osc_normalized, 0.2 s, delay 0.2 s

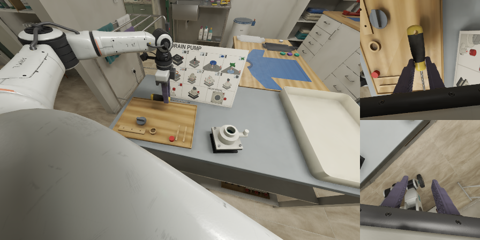R 320 -320 266, 0 0 -100, -50 -86 0, 58. L 491 342 105, -4 0 -100, 92 40 -3, 27. Base. Head 32 52. Camera 133 40 525, 52 32 -79, 53 -85 0

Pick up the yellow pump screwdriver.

[0.000, 0.000, 0.000, 0.000, 0.000, 0.000, 0.09, -0.068, -0.105, 0.047, -0.008, 0.223, 0.236, 0.73, 0.000, 0.000, 0.000, 0.000, 0.000]
